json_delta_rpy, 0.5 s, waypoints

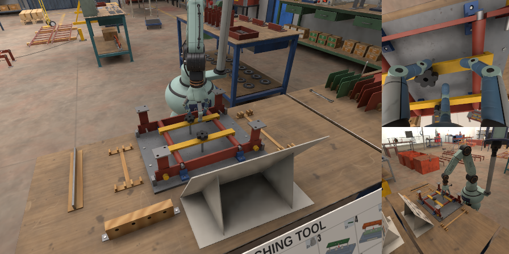R 321 -126 109, 0 0 -100, 66 76 0, 65, tips 0 -39 146, 36 21 147, -36 22 146. Base. Camera 1143 -460 676, -76 28 -58, 37 93 -4

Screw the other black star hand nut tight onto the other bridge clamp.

{"arm": {"position": {"x": -4.7, "y": -28.2, "z": 0.0}, "rotation": {"roll": -0.1, "pitch": 0.1, "yaw": 0.0}, "grip": 0.47, "thumb": {"thumb_x": 0.0, "thumb_y": -3.6, "thumb_z": 0.8}, "index": {"index_x": 0.3, "index_y": 0.1, "index_z": 0.1}, "middle": {"middle_x": 0.3, "middle_y": -0.1, "middle_z": 0.0}}, "base": {"forward": -0.2, "left": -0.1, "turn_left": 0.0}}
